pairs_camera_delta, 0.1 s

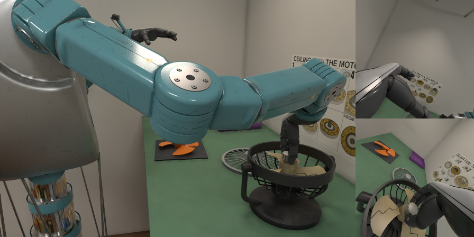R 276 89 636, 2 96 28, 23 -28 93, 32, tips 15 23 124, 23 70 125, 6 70 125. L -61 -297 965, 60 46 -65, -80 37 -48, 96, tips 15 12 123, 21 -106 124, 4 -106 125. Base. Camera 431, -2 -96 -30

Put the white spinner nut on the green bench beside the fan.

R: position x=-1 y=+0 z=+2 rotation rx=+1.0 ry=+23.0 rz=+6.8 grip=+2 thumb thumb_x=+0 thumb_y=-1 thumb_z=+0 index index_x=+0 index_y=+0 index_z=+0 middle middle_x=+0 middle_y=+0 middle_z=+0 | L: position x=+0 y=+0 z=+0 | base forward=+0 left=+0 turn_left=+0.0
